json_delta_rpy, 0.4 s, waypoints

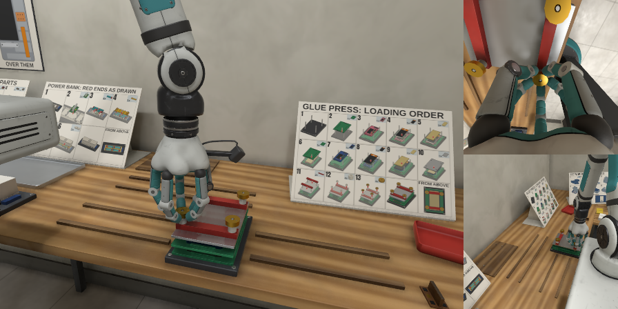R 218 -300 95, 0 0 -100, -72 69 0, 25, tips 0 -21 146, 18 -7 146, 11 16 146, -12 17 147, -20 -6 146. Base. Camera -199 -474 361, 93 19 -32, 21 -98 4

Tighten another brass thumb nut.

{"arm": {"position": {"x": 0.5, "y": -0.4, "z": 0.2}, "rotation": {"roll": 0.1, "pitch": 0.0, "yaw": -1.8}, "grip": 0.19, "thumb": {"thumb_x": 0.0, "thumb_y": -2.8, "thumb_z": -1.1}, "index": {"index_x": 2.9, "index_y": -0.2, "index_z": -0.9}, "middle": {"middle_x": 1.3, "middle_y": 2.4, "middle_z": -1.2}, "ring": {"ring_x": -2.3, "ring_y": 1.5, "ring_z": -1.3}, "little": {"little_x": -2.2, "little_y": -0.9, "little_z": -1.0}}, "base": {"forward": 0.0, "left": 0.1, "turn_left": 0.0}}
